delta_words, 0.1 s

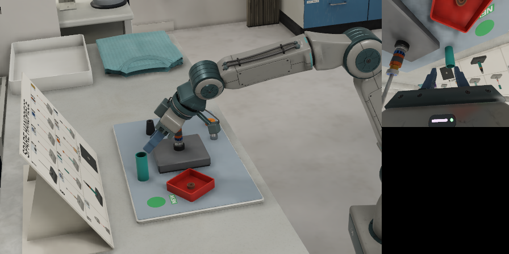R -131 742 1343, -61 77 17, -26 0 -97, 43. Base. Camera 852, -2 47 88, 100 5 0

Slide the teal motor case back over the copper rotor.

R left 21 down 6 near 7 tipaway 0
